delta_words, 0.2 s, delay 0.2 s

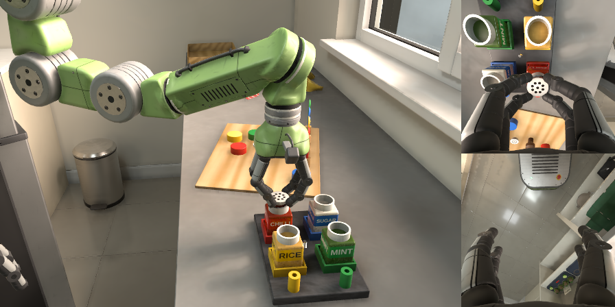R -352 371 340, 0 100 0, 77 0 64, 126, tips 18 -74 147, 18 74 147, -18 74 147, -18 -74 147. L 80 398 606, 0 100 0, -100 0 -6, 16, tips 19 15 146, 18 -17 146, -18 -16 146, -18 15 146. Base. Camera 508, -1 46 89, 100 2 0

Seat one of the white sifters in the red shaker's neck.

R tipaway 0 L left 1 down 9 close 15t500496498i500507498m500507498r500495498 B500500500
